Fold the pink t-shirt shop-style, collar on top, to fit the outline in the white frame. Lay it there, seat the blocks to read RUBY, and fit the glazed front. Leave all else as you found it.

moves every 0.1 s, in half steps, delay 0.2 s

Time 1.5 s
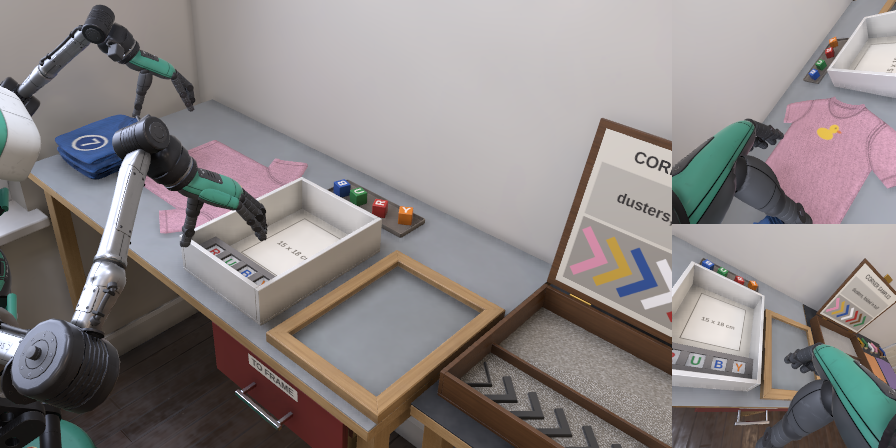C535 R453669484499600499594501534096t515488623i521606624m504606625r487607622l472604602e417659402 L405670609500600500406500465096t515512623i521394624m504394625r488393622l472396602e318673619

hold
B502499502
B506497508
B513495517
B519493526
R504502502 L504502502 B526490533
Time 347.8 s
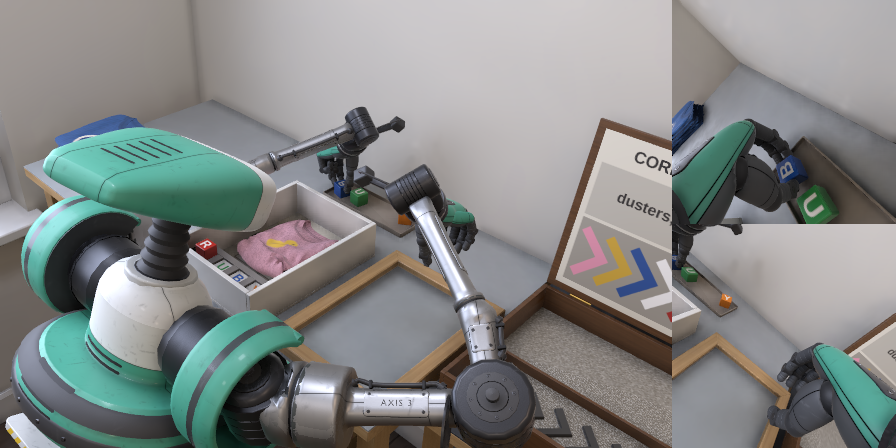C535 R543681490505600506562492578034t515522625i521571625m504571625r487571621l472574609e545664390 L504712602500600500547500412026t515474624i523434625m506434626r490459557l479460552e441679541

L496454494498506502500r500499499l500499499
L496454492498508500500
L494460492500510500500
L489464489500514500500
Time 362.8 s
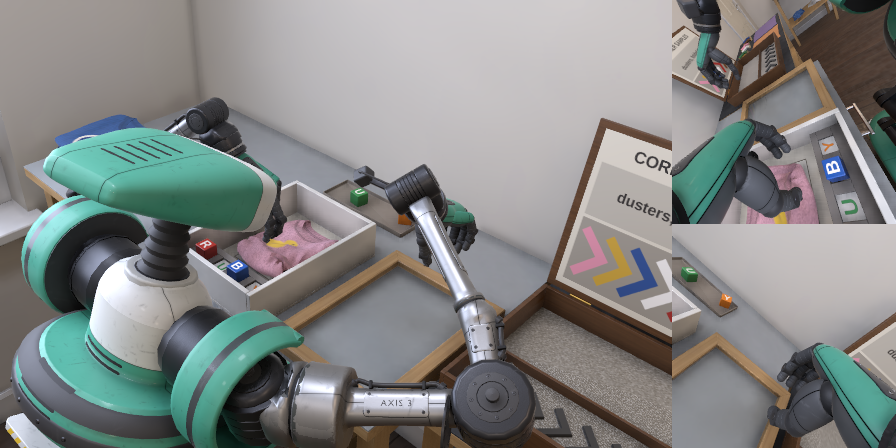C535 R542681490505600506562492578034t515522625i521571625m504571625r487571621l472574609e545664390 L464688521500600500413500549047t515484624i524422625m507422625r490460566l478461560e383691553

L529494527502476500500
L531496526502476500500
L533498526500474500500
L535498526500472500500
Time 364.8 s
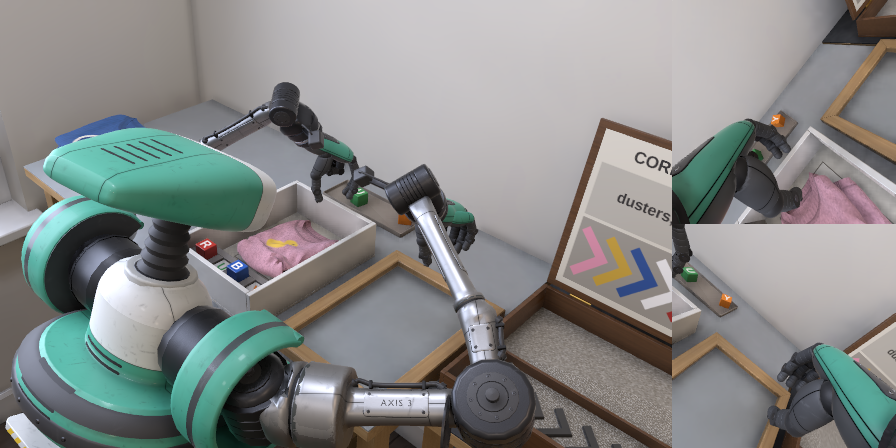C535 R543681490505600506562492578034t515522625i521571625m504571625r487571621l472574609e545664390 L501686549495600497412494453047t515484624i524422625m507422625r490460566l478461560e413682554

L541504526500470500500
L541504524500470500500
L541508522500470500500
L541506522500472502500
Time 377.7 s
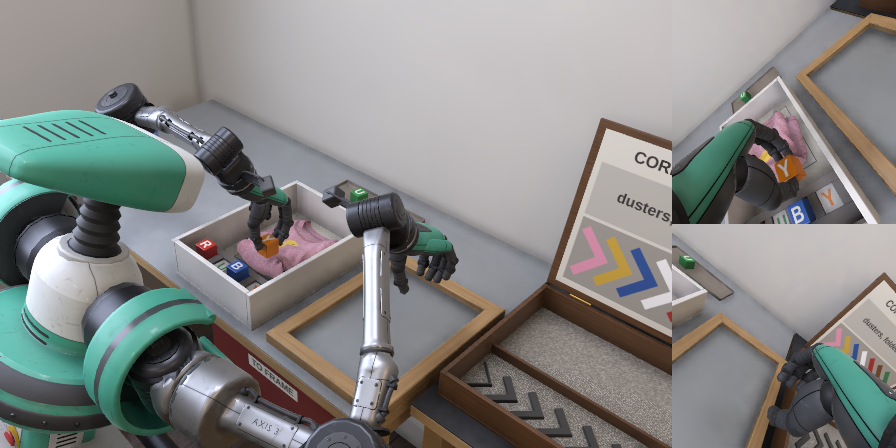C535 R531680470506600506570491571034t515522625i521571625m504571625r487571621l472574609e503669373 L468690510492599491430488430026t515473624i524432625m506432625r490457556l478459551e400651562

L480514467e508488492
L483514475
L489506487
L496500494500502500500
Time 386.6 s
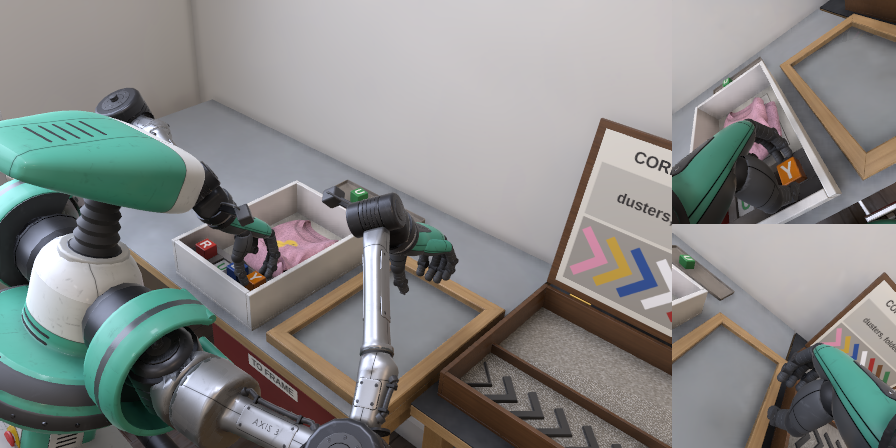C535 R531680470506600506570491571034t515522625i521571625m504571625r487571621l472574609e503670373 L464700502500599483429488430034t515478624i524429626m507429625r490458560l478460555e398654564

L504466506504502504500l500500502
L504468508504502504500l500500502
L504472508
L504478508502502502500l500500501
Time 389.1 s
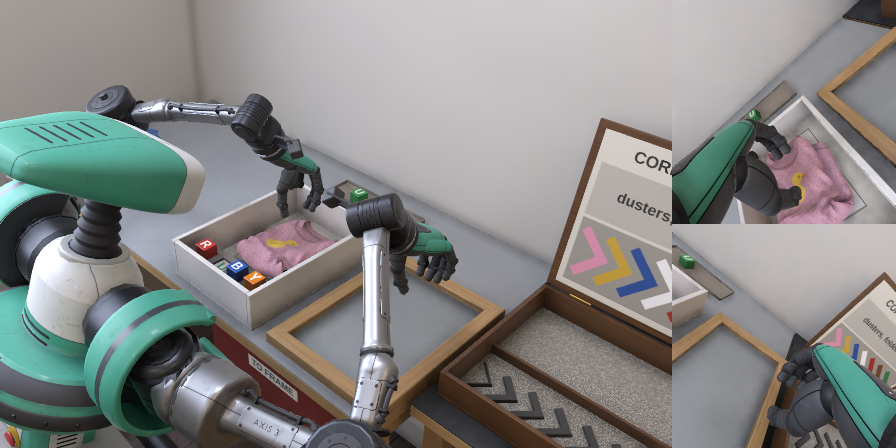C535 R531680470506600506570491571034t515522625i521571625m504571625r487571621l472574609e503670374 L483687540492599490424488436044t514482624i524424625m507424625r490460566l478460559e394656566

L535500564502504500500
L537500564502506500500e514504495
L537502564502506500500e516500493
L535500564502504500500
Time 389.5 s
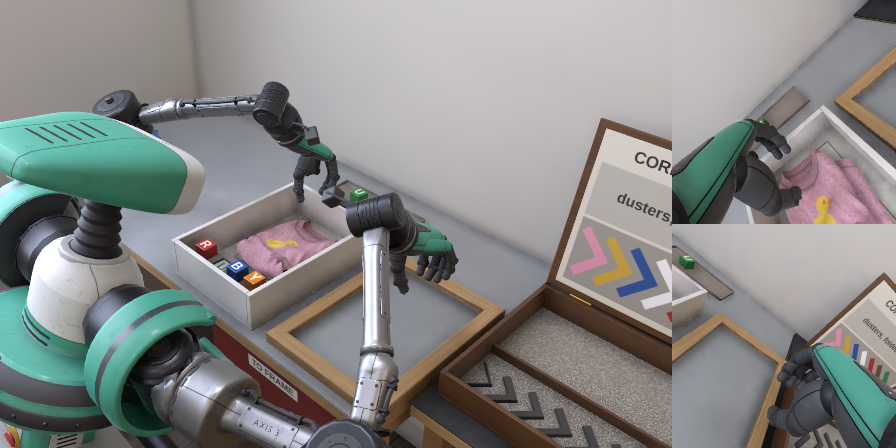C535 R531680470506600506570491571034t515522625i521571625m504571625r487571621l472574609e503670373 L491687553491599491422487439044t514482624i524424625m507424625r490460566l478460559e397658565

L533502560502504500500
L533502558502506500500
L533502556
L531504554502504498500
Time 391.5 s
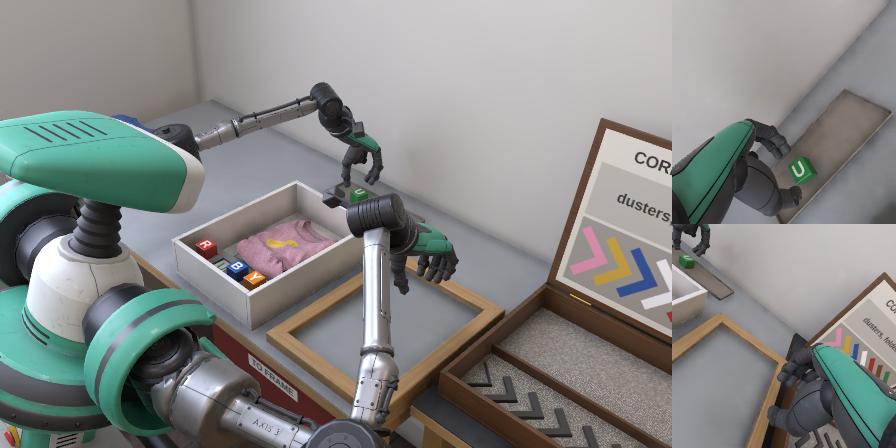C535 R531680470506600506570491571034t515522625i521571625m504571625r487571621l472574609e503670373 L513705595489599494415487448044t515482624i524424625m507424625r490460566l478460559e422667551

L502500498i500501500m500501500
L502504496500498500500
L502508494500496500500
L502510496500494498500
L502510496
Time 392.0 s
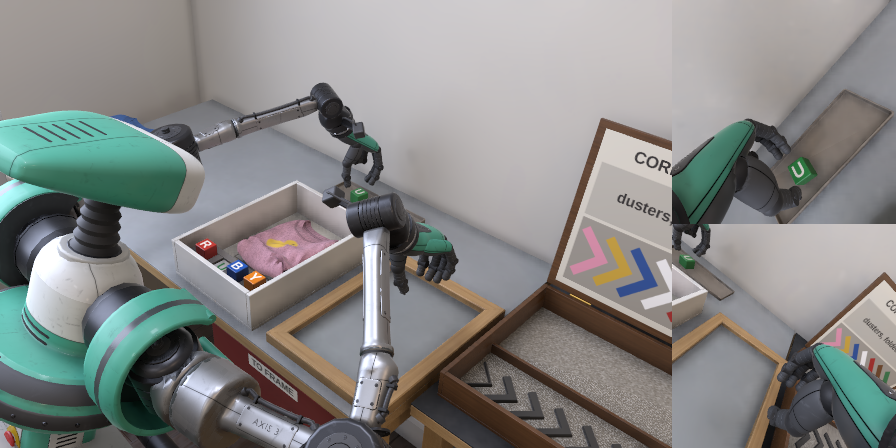C535 R531680470506600506570491571034t515522625i521571625m504571625r487571621l472574609e503670373 L513706594489599494416488447044t515483624i524424625m506424625r490460566l478460559e422667551

L500510496500496500500
L500512498500496500500
L500512498498496500500
L500512498
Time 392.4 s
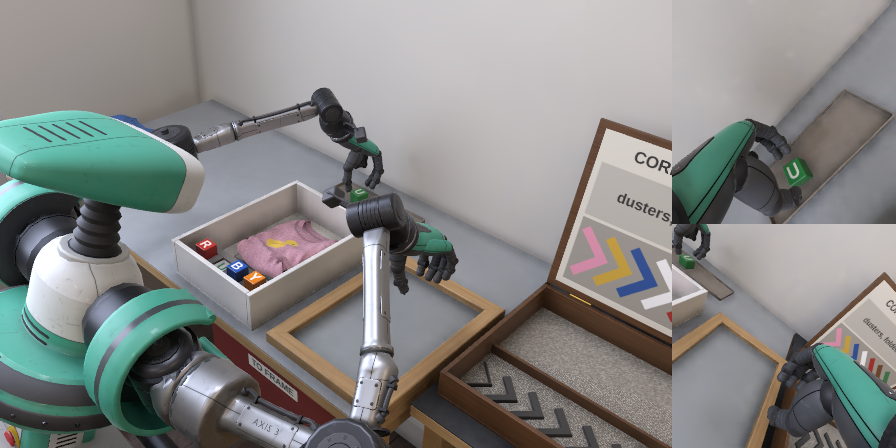C535 R531680470506600506570491571034t515522625i521571625m504571625r487571621l472574609e503670373 L514708593490599494418488445044t515483624i524424625m506424625r490460566l478460559e421669552

L500510498500498500500
L500510500
L500510500
L500510500
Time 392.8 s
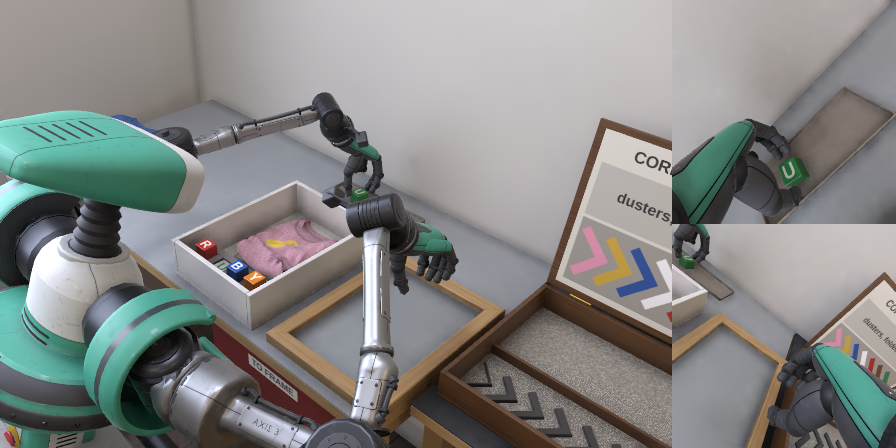C535 R531680470506600506570491571034t515522625i521571625m504571625r487571621l472574609e503670373 L514711593490599493419488443044t515483624i524424625m506424625r490460566l478460559e420670553

L500508500
hold
hold
hold
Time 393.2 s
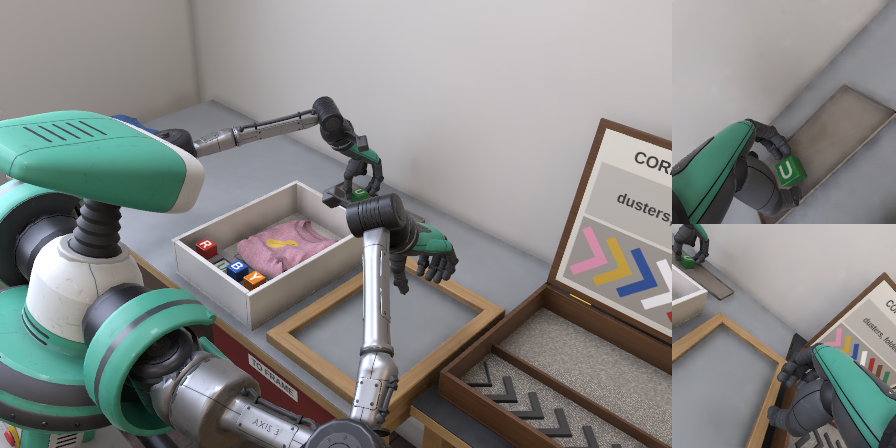C535 R531680470506600506570491571034t515522625i521571625m504571625r487571621l472574609e503670373 L514713593490599493419488443044t515483624i524424625m506424625r490460566l478460559e420671553

Lt500495500i500505500m500505500
hold
Lt500495500i500505500m500505500
Lt500495500i500505500m500505500
Lt500496500i500505500m500505500
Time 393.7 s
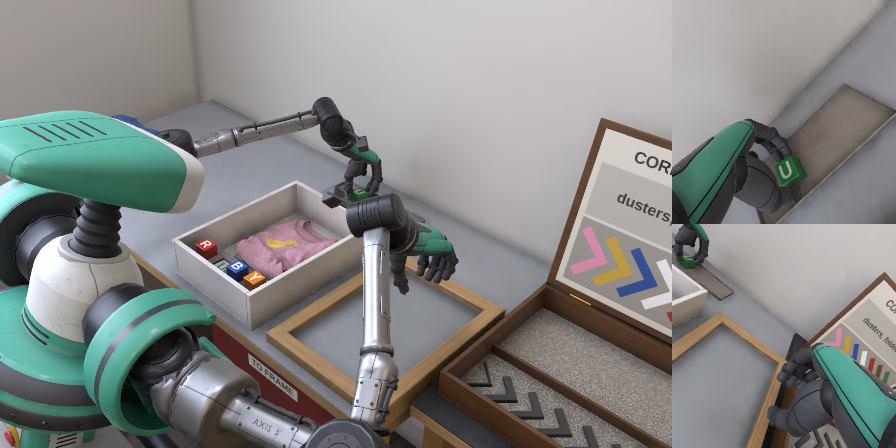C535 R531680470506600506570491571034t515522625i521571625m504571625r487571621l472574609e503670373 L514713593490599493419488443034t515478624i524429625m506429625r490460566l478460559e420671553

Lt500495500i500505500m500505500
Lt500498500i500501500m500501500
Lt501493498i499502499m500502498r500500499
Lt501488497i499504499m500505498r500500497l501500498
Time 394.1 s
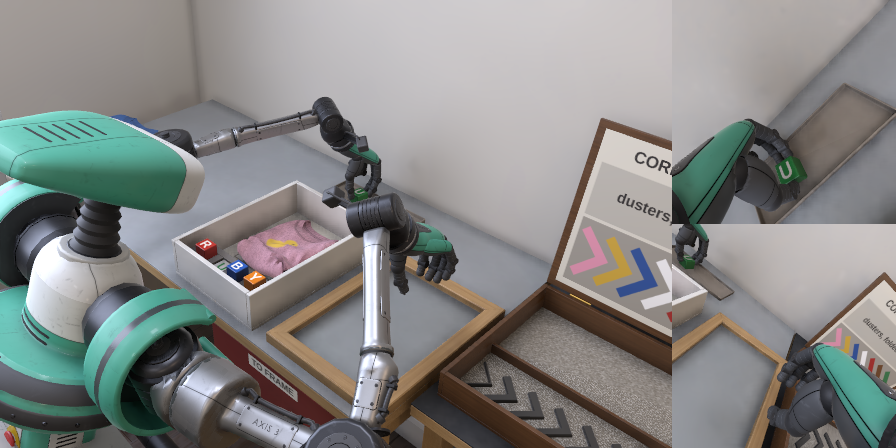C535 R531680470506600506570491571034t515522625i521571625m504571625r487571621l472574609e503670373 L514713593490599493419488443028t515476625i524433626m507433626r490460566l478460559e420671553

Lt501486496i499506498m499506497
Lt501488497r500500497l501499497
Lt501488497i499507498m500507498r500500497
Lr500500497l500500498
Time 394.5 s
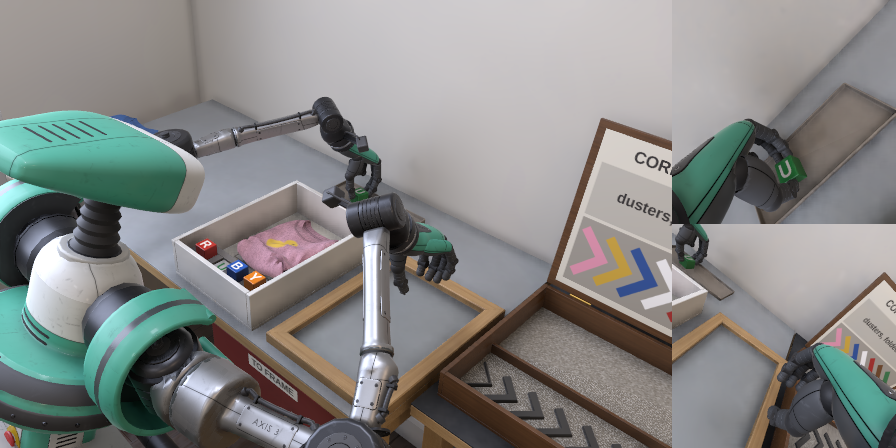C535 R531680470506600506570491571034t515522625i521571625m504571625r487571621l472574609e503670373 L514713593490599493419488443026t515474624i523433625m506433625r490460563l479460557e420671553

Lm500507498r500500497l500500498
hold
Lr500499497l500499498
hold
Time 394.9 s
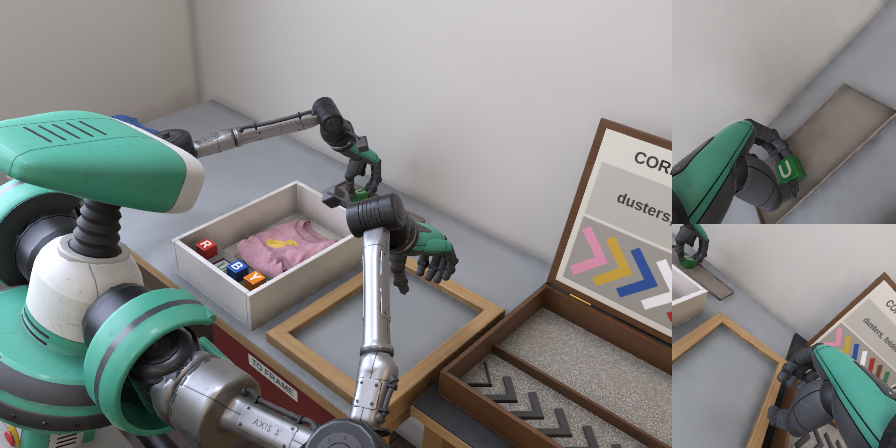C535 R531680470506600506570491571034t515522625i521571625m504571625r487571621l472574609e503670373 L514713593490599493419488443026t515474624i523433625m506433625r490460559l479460554e420671553

hold
L498484498r500499499l500499498e500486500
L498470498e500478498
L496458498
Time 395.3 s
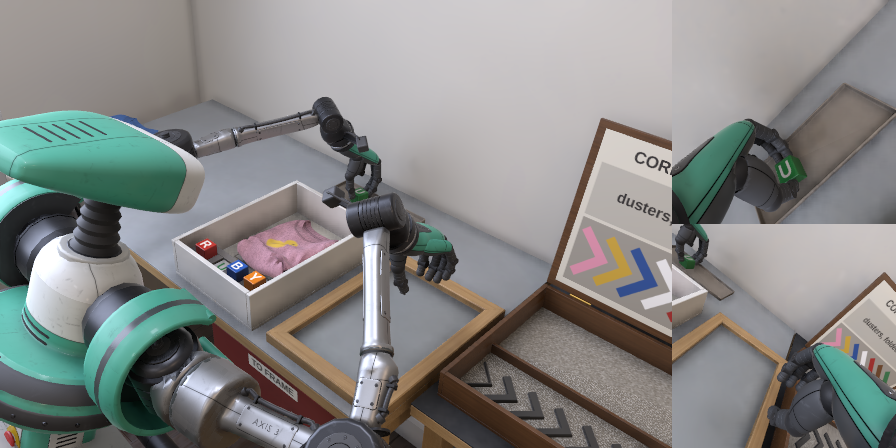C535 R531680470506600506570491571034t515522625i521571625m504571625r487571621l472574609e503670373 L514712593490599493419488443026t515474624i523433625m506433625r490459557l478458552e420670553

L496458494500498500500r499499499
L494456494
L491456490
L487456487
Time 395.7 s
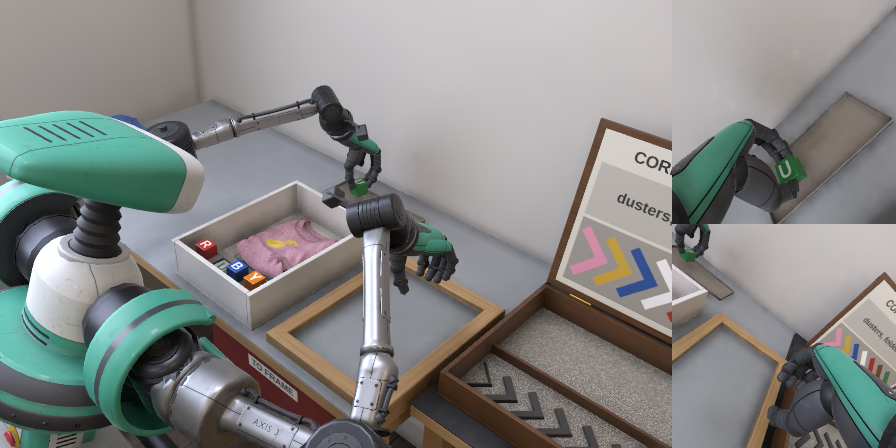C535 R531680470506600506570491571034t515522625i521571625m504571625r487571621l472574609e503670373 L513704592490599493419488442026t515474624i523433625m506433625r490458556l478458551e420666553

L483454481500498500500
L475456473
L468456468498498502500
L464460462498498502500
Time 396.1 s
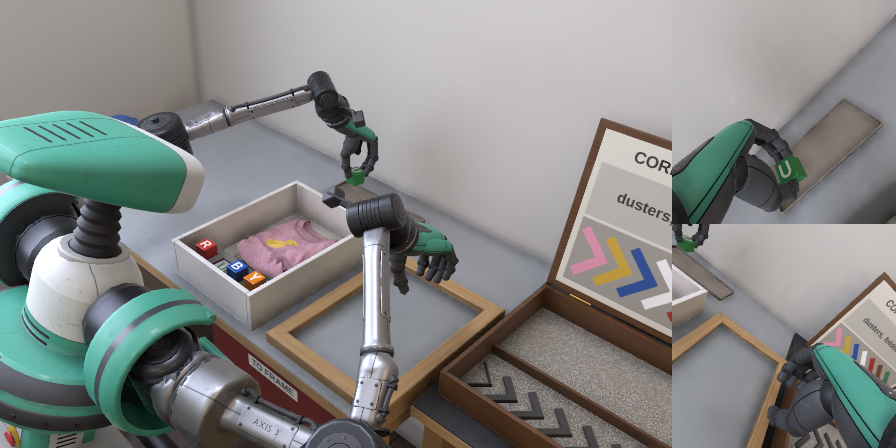C535 R531680470506600506570491571034t515522625i521571625m504571625r487571621l472574609e503670373 L510695589491599493420489442026t515474624i523433625m506433625r490458556l478458551e415662556

L462468456
L460478454500496500500e451488527
L458490456e453490524
L458496454e455492520
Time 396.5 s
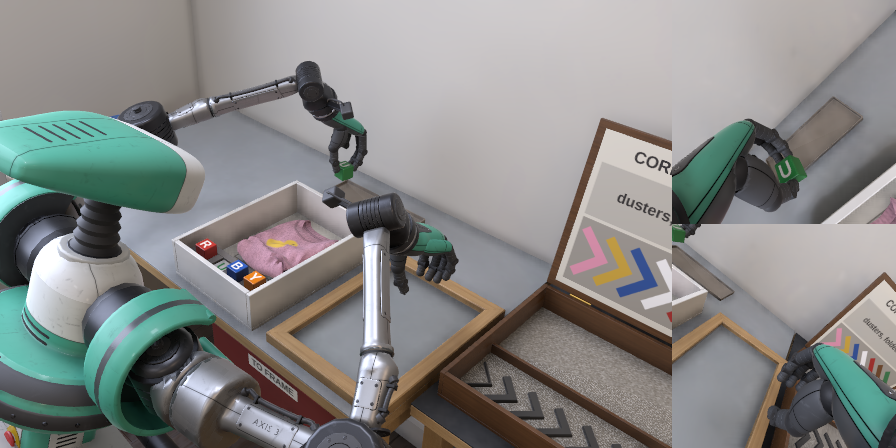C535 R531680470506600506570491571034t515522625i521571625m504571625r487571621l472574609e503670373 L503688580491599493421488440026t515474624i523433625m506433625r490458556l478458551e406659561

L455496452498498502500
L453496450498496500500
L451500448t500488498i500507499r500499500
L451500448498496502500
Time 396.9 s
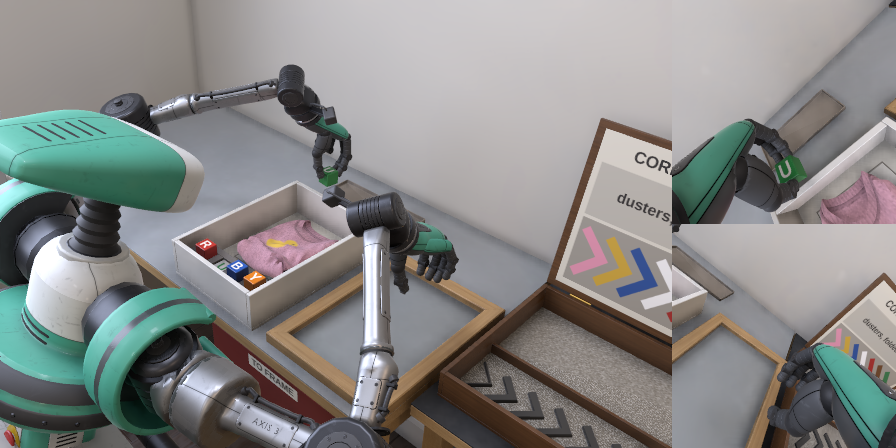C535 R531680470506600506570491571034t515522625i521571625m504571625r487571621l472574609e503669373 L494687571491599493422488438026t515474624i523433625m506433625r490458556l478458551e397658565

L451498446
L449498445500496502500e466490508
L449498445
L449498445498496500500
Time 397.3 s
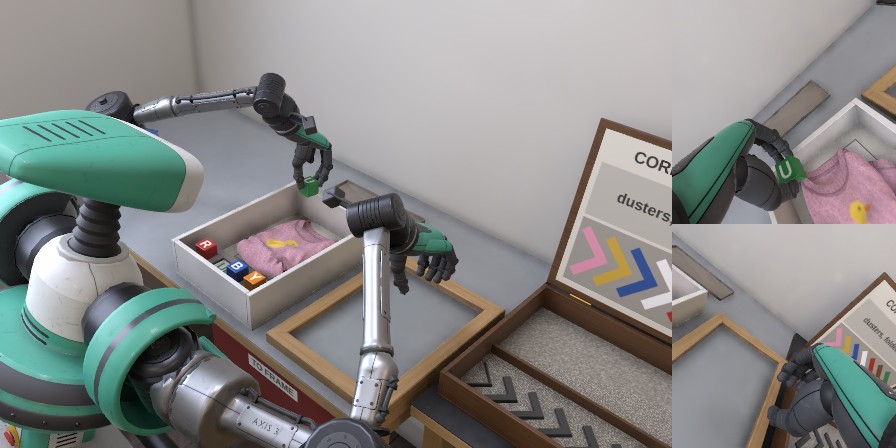C535 R531680470506600506570491571034t515522625i521571625m504571625r487571621l472574609e503670373 L484687560491599493424488437026t514474625i524434625m506433625r490457556l478458551e389658568

L449498445
L449498447498496502500
L451498448
L453498448500498502500e480490501
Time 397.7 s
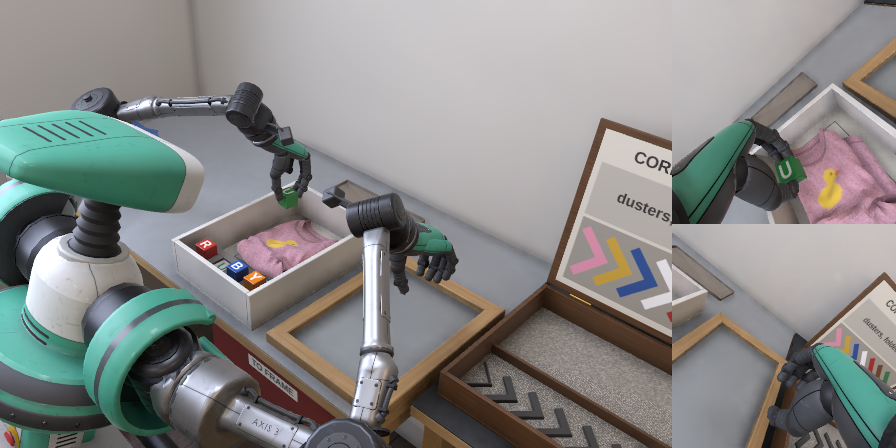C535 R531680470506600506570491571034t515522625i521571625m504571625r487571621l472574609e503670373 L474687549492599492425488435026t514474625i524434625m506433625r490457556l478458551e383657569

L453498448500498500500
L453500450
L453502450500498502500
L455504452500498502500t502487496i499505498
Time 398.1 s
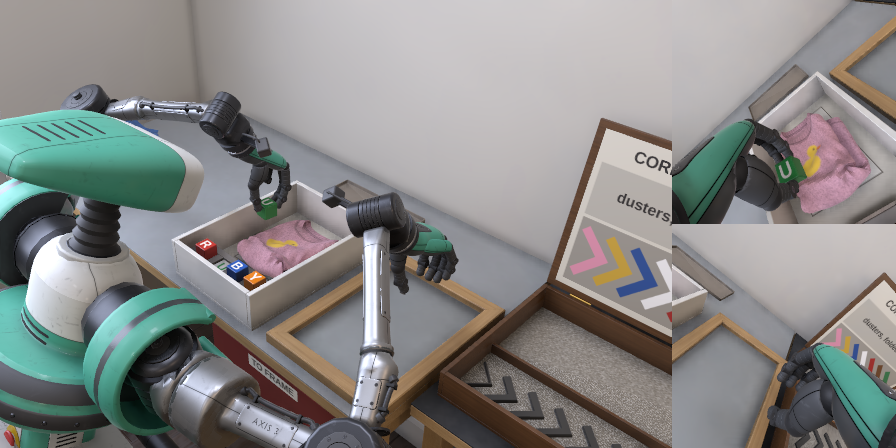C535 R531680470506600506570491571034t515522625i521571625m504571625r487571621l472574609e503669373 L465687539492599492426489433026t514474625i524434625m506433625r490457556l478458551e379656569

L458504454
L460504456e490490497
L462506458500498502500
L466508464
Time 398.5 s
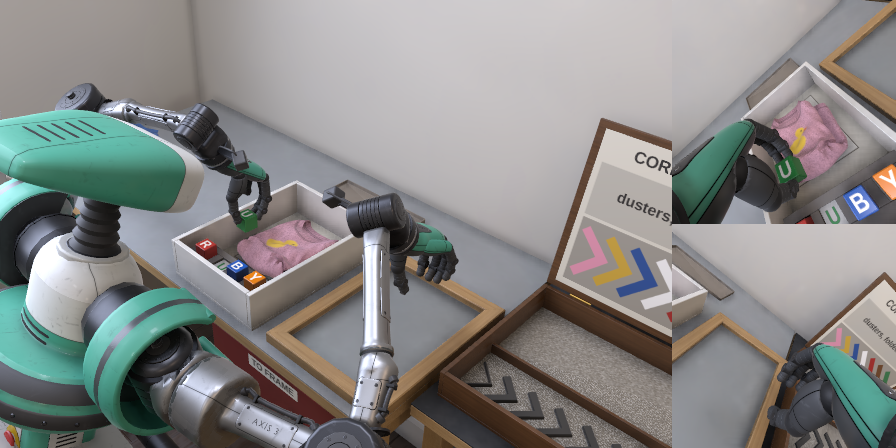C535 R531680470506600506570491571034t515522625i521571625m504571625r487571621l472574609e503669373 L456688529492599493427489433026t515474624i524433625m506433625r490457556l478458551e377655569

L470508467
L475510473
L479512475
L483520479
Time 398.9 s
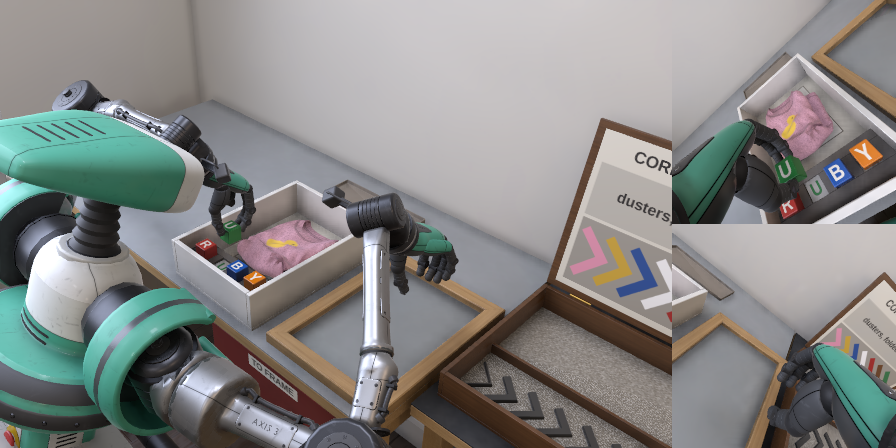C535 R531680470506600506570491571034t515522625i521571625m504571625r487571621l472574609e503669373 L450690522491599493428489432026t515474624i524433625m506433625r490457556l478458551e377654569

L485524483
L491518490
hold
hold
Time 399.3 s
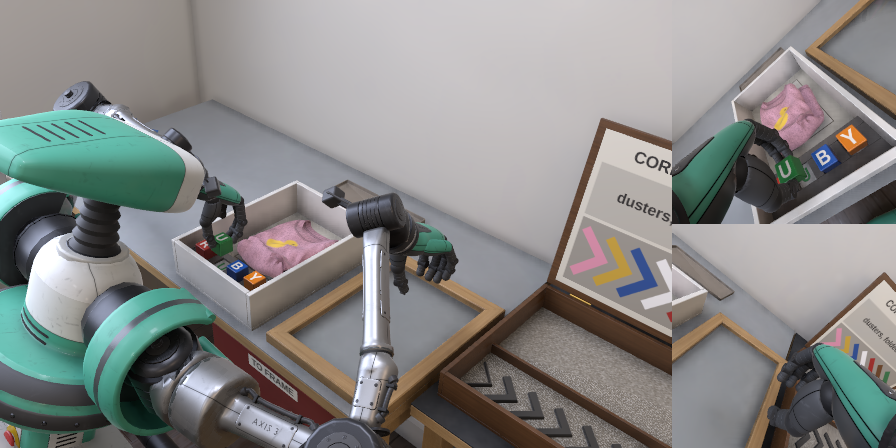C535 R531680470506600506570491571034t515522625i521571625m504571625r487571621l472574609e503669373 L447694519491599493428489432026t515474624i524433625m506433625r490457556l478458551e377655569

hold
L500500500500498500500
L500504500
L498508500
L498512500
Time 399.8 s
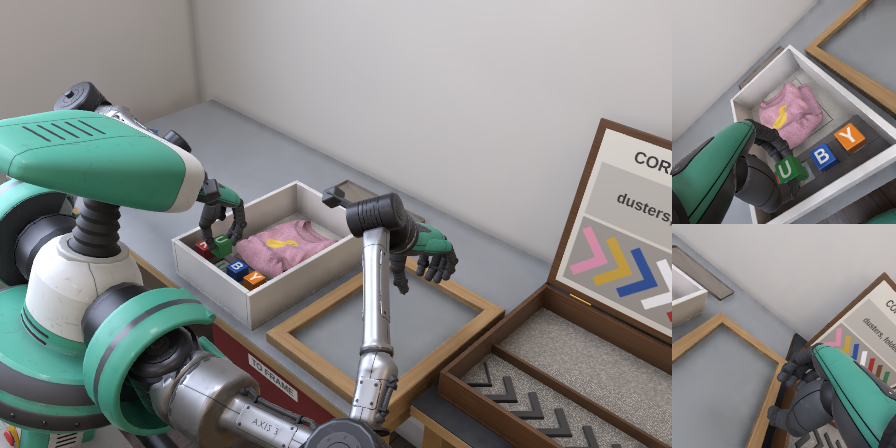C535 R531680470506600506570491571034t515522625i521571625m504571625r487571621l472574609e503669373 L447695519491599493428489431026t515474624i524433625m506433625r490457556l478458551e378655569

L500512502500498498500
L500512502
L500512500
L498512500
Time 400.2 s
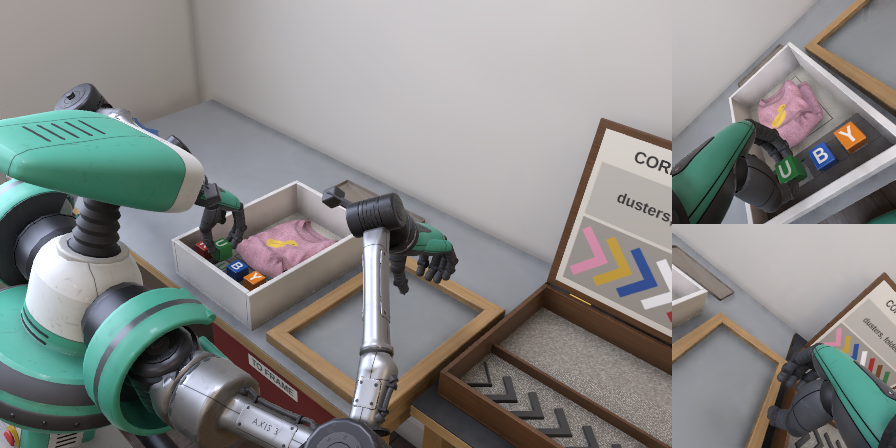C535 R531680470506600506570491571034t515522625i521571625m504571625r487571621l472574609e503669373 L447697519492599492429489431026t515474624i524433625m506433625r490457556l478458551e377656569

L500510500
L500510500
L500510498
L498508498
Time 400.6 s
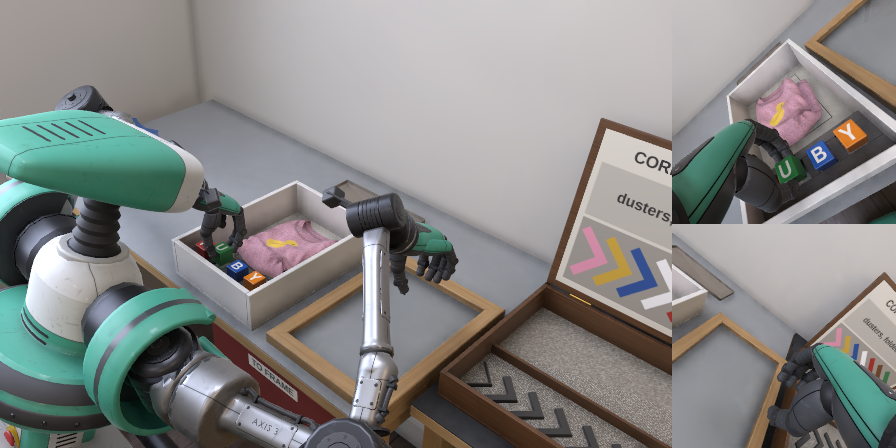C535 R531680470506600506570491571034t515522625i521571625m504571625r487571621l472574609e503669373 L447699519492599493429489431026t515474624i524433625m506433625r490457556l478458551e377657570

hold
L500500500
hold
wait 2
L500500500
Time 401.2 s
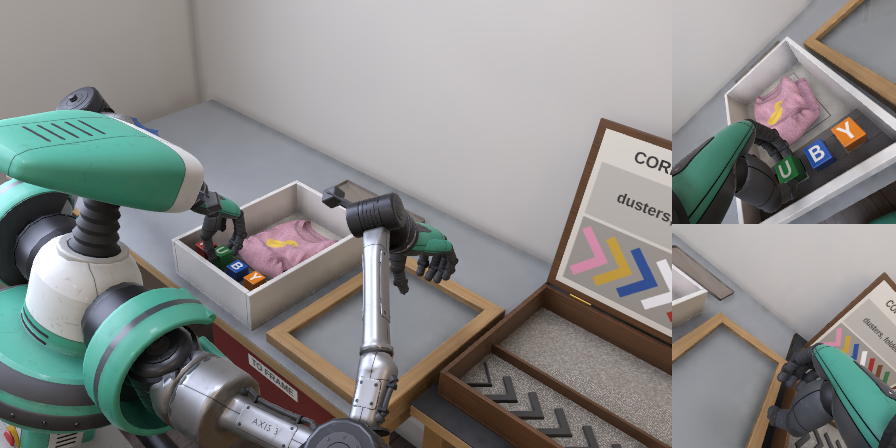C535 R531680470506600506570491571034t515522625i521571625m504571625r487571621l472574609e503669373 L447701519492599493429489431026t515474624i524433625m506433625r490457556l478458551e378658570

L500502502
L498504502e498494496
L498504500
L500504500
L500504500t500488498i499507499
hold
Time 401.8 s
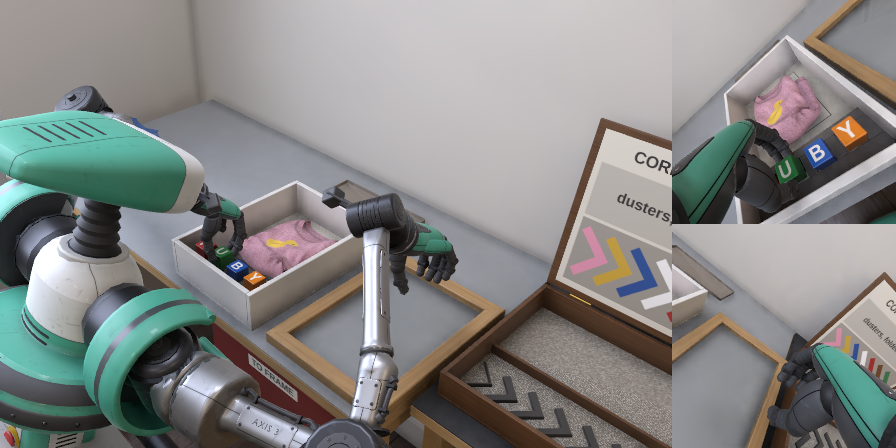C535 R531680470506600506570491571034t515522625i521571625m504571625r487571621l472574609e503670373 L447702519492599493429489431026t515474624i524433625m506433625r490457556l478458551e377657570

L498504498
L500504500
L500506500
L500504500
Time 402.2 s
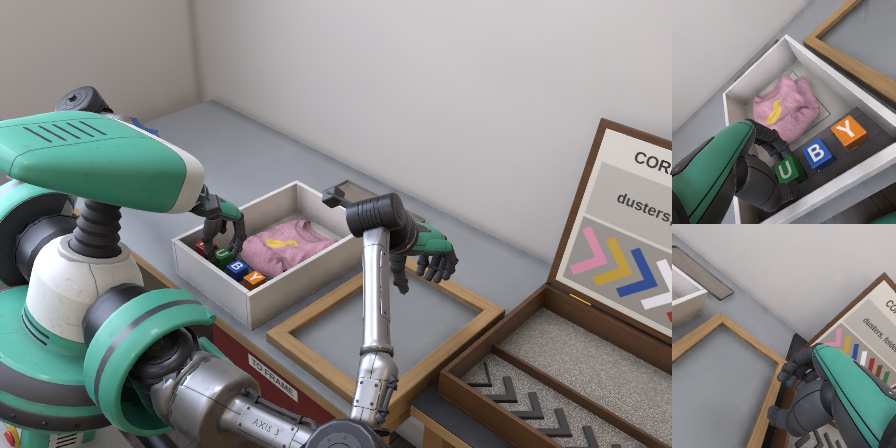C535 R531680470506600506570491571034t515522625i521571625m504571625r487571621l472574609e503670373 L447702519492599493429489431026t514474625i524434625m506433625r490457556l478458551e377658570

L498504500
Lt502487497
L500500500
hold
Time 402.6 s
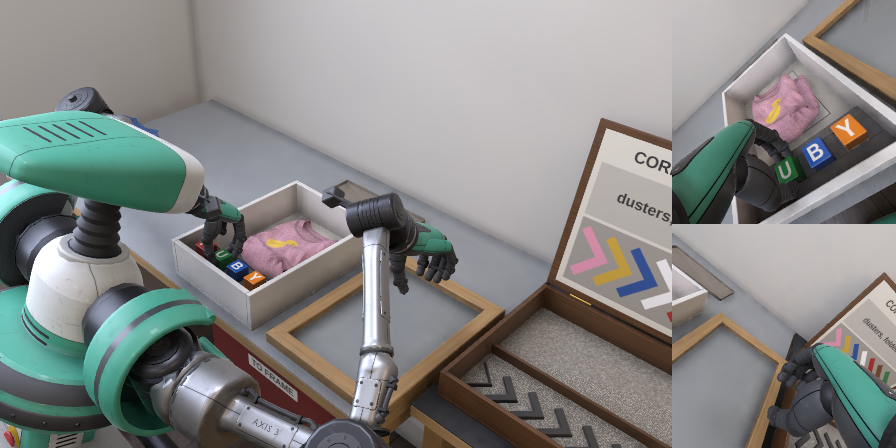C535 R531680470506600506570491571034t515522625i521571625m504571625r487571621l472574609e503670373 L447703519492599493429489431026t514475625i523434625m506434625r490457556l478458551e377658570

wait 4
Lt502489497i500505498m500505498
L500500500t501495499i500502499m500502499
L502498500t500501500i500499500m500499500
L502498502m500499500
Lt500501500i500498500m500498500
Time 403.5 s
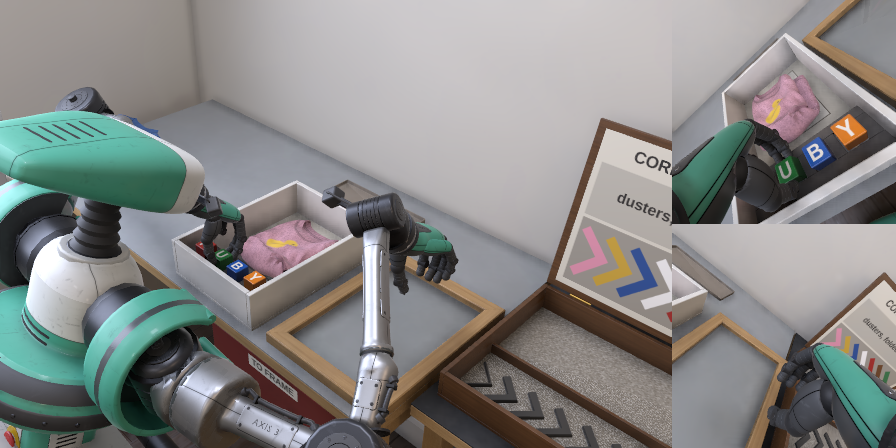C535 R531680470506600506570491571034t515522625i521571625m504571625r487571621l472574609e503670373 L447703519492599493429489431027t514475624i524434625m507433625r490457556l478458551e377658570

Lt500502500i500497500m500498500
Lt500503500i500496500m500496500
Lt500503500
hold
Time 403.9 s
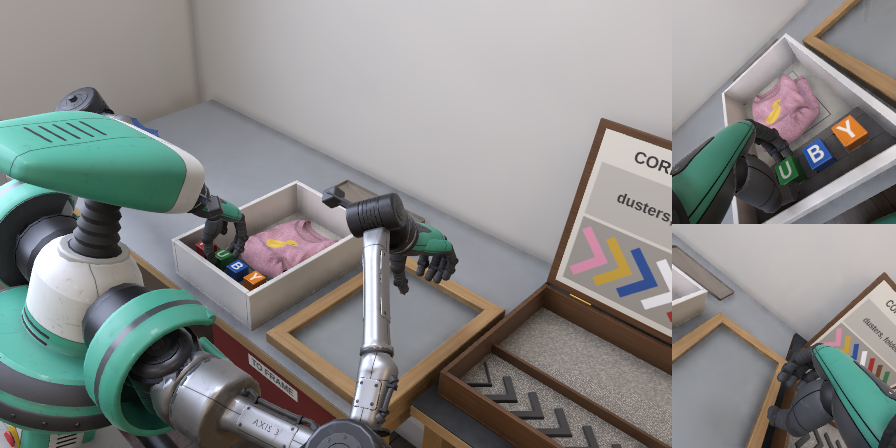C535 R531680470506600506570491571034t515522625i521571625m504571625r487571621l472574609e503670373 L447703520492599493429489431032t514478625i524431625m507431625r490457556l478458551e377658570

L500494500t501500500r500502503l501502502
L500484500t501499500r500503504l500501503
L500476500r500502506l501502505
L500470500t500499500l500501503
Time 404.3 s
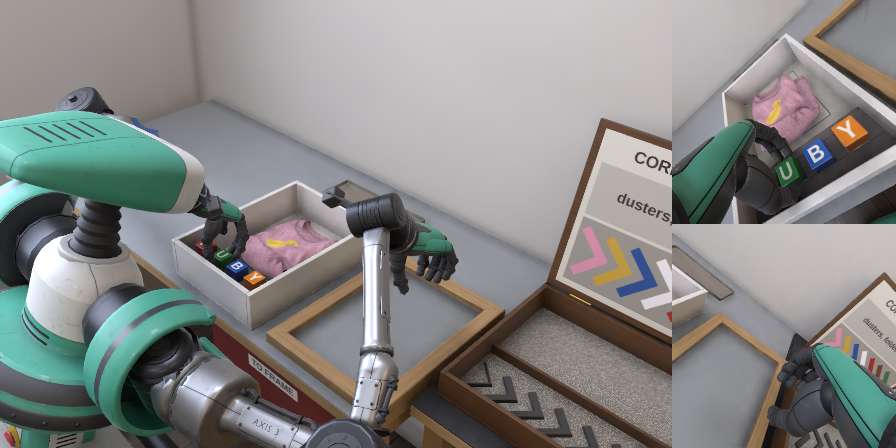C535 R531680470506600506570491571034t515522625i521571625m504571625r487571621l472574609e503670373 L447702520492599493429489431037t515480625i524429625m507428625r490459558l478459552e377658570

L504464502
L506460504502500498500r500500502l500500502
L510458505r500500502
L514458507502500498500r500500502
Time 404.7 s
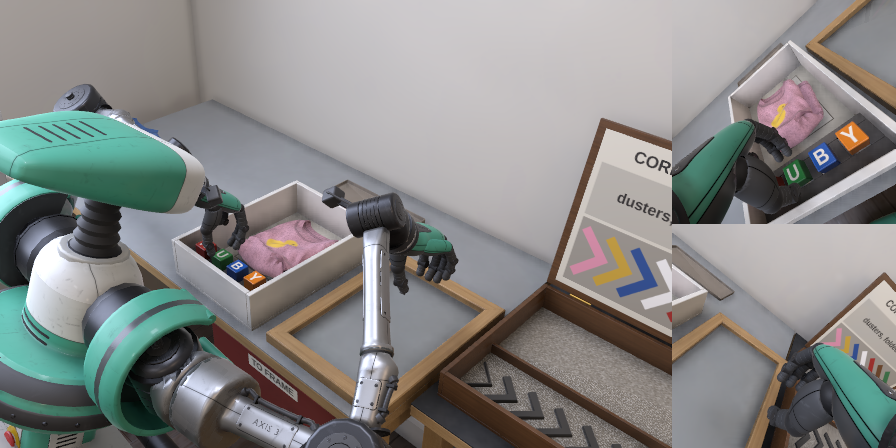C535 R531680470506600506570491571034t515522625i521571625m504571625r487571621l472574609e503670373 L448696520492599493429489431036t515479625i524428625m507428625r490460563l478460556e377655569

L518462507502500498500r500500502l500500502
L518468509504502496500
L523472511504504496500
L527472515504506496500l501501501
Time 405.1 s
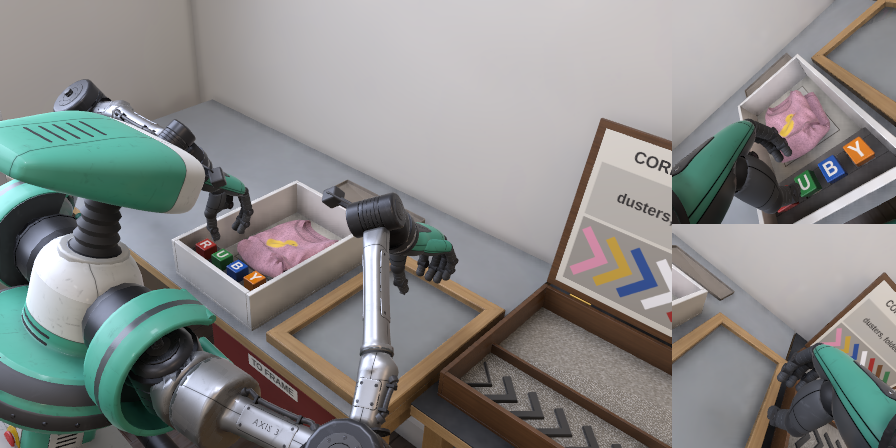C535 R531680470506600506570491571034t515522625i521571625m504571625r487571621l472574609e503670373 L451688521494600494429491431036t515479625i524428625m507428625r490460565l478460559e379653568

L531474516504504496500e508490496
L533478516506504496500e506490498
L533482516504504496500e508494498
L533488514504504496500e512498497
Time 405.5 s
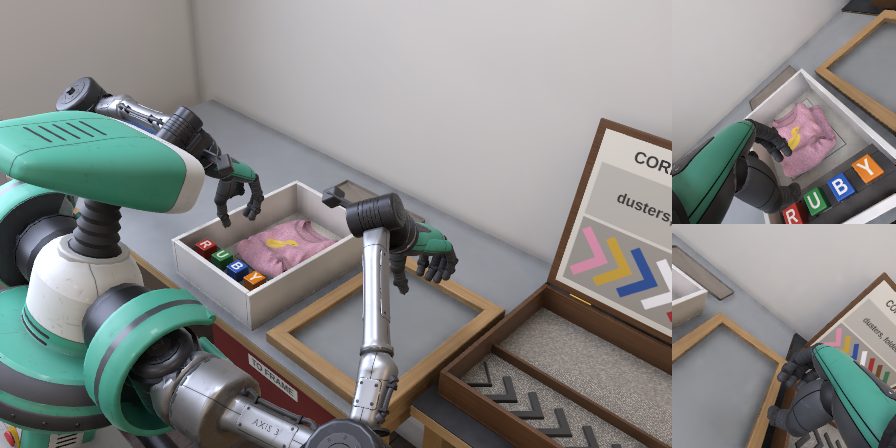C535 R531680470506600506570491571034t515522625i521571625m504571625r487571621l472574609e503670373 L457683525496600497426495433036t515479625i524428625m507428625r490460566l479461560e380651567

L531488516504504496500
L527492515504504496500
L521494511
hold
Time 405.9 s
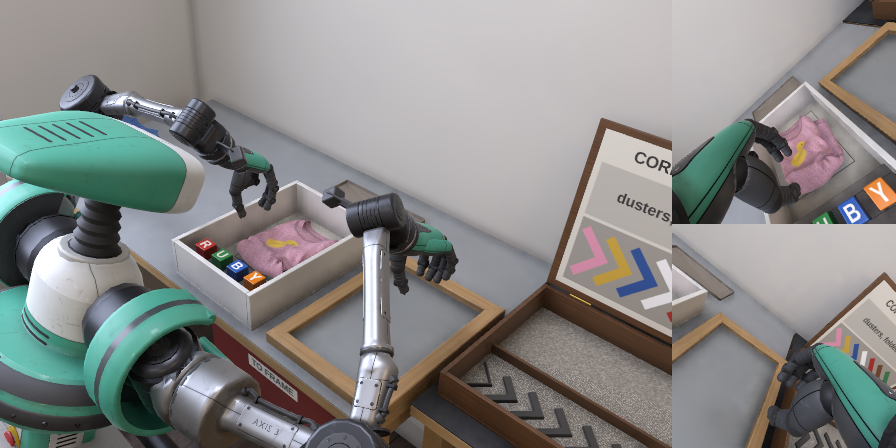C535 R531680470506600506570491571034t515522625i521571625m504571625r487571621l472574609e503670373 L463680528498600500424499435036t515478625i524428625m507428625r490460566l479461560e382651567

hold
hold
hold
Rt500497501i500505502m500502501r500499500
Rt499486502i501516502m500511502r501488495l501494499
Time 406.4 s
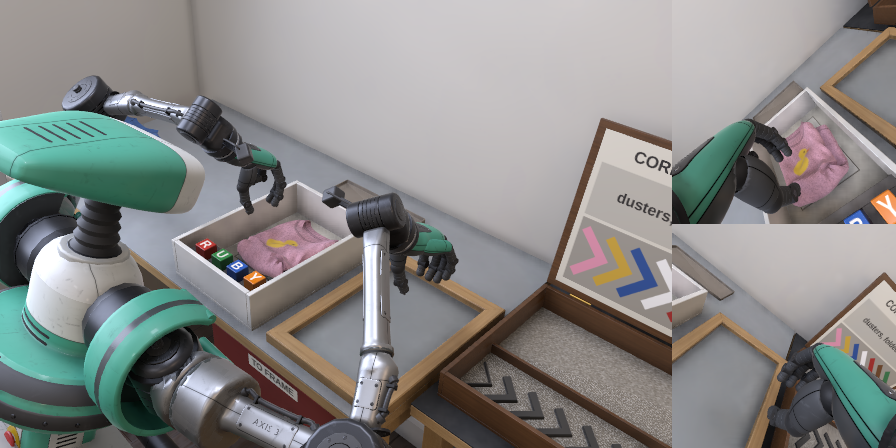C535 R531680470506600506570491571034t515522625i521571625m504571625r487571621l472574609e503670373 L465680529500600500424500435036t515478625i524428625m507428625r490460566l479461560e383651567

Rt500475501i502523501m501523502r502471475l505476489
Rt500472497i502527497m502529499r502471455l507467471
Rt500480497m502523498r502484459l505475458
Rr501497477l501492467
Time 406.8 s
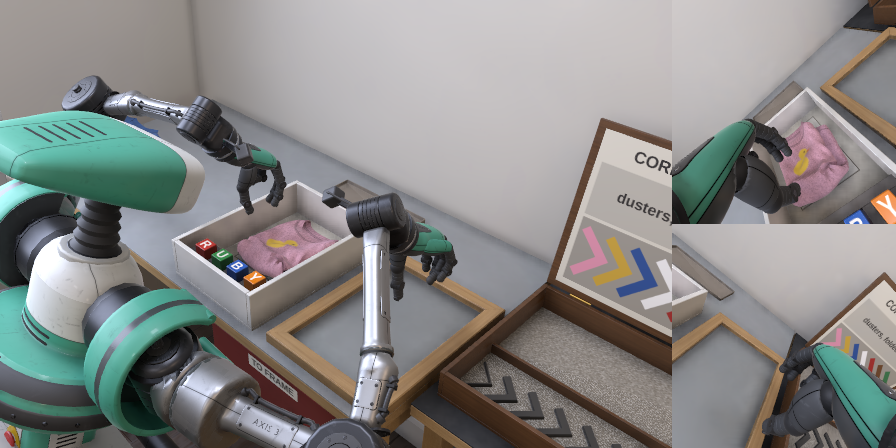C535 R531680470506600506570491571083t515497626i523597627m505594627r489542593l477547595e503670373 L465680529500600500424500435036t515478625i524428625m507428625r490460566l479461560e383651567

Rt500496499l500500482
Ri500501500r500500497
Rr500501496
Rl500500499 B500499499
